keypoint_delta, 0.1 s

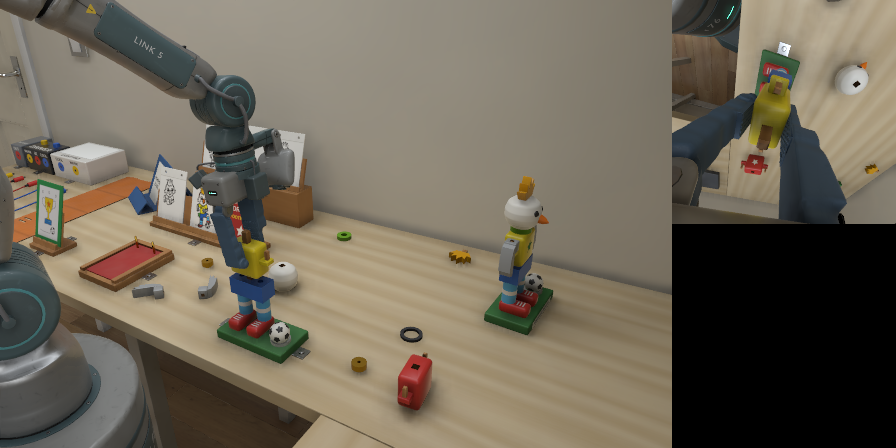R -147 418 779, 11 99 -7, 53 0 85, 33. Camera 1329, -1 43 90, 100 3 0

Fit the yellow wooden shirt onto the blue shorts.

R500512499506500509496500493
